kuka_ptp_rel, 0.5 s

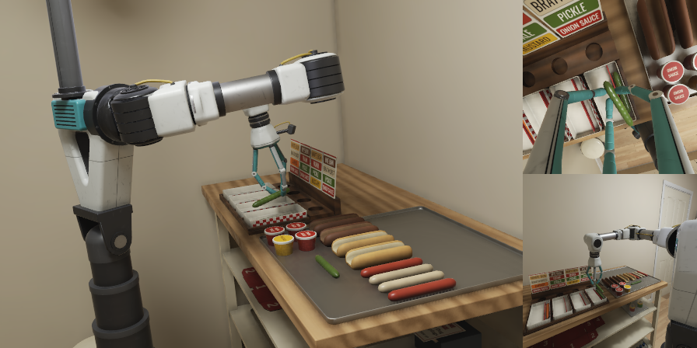R joints 99 41 -100 108 -96 86 57, 493 -127 97, 15 -10 -98, -97 -19 -13, 17, tips 0 -14 198, 15 9 199, -12 5 198. Torso joints 387. Base. Camera -560 -1188 504, 66 71 -23, 71 -69 -10

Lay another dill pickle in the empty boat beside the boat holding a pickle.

PTP_REL {A1 -2.85, A2 -8.80, A3 0.30, A4 -9.81, A5 -1.44, A6 -0.67, A7 4.97}
GRIP(1.6)
SET_middle({middle_x 0.1, middle_y -2.0, middle_z -0.6})
